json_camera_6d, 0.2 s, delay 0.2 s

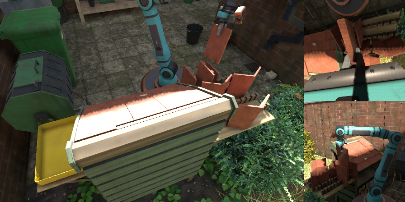R 434 -431 1107, -17 83 54, 92 -6 39, 11. Base. Camera 1630, 0 -66 -75
{"arm": {"position": [0.434, -0.431, 1.107], "rotation": [-0.354, -0.561, 0.748, 0.920, -0.065, 0.387], "gripper": 0.011}, "base": [0.000, 0.000, 0.000]}

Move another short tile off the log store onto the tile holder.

{"arm": {"position": [0.526, -0.377, 1.191], "rotation": [-0.387, -0.637, 0.666, 0.889, -0.066, 0.453], "gripper": 0.000}, "base": [0.000, 0.000, 0.000]}
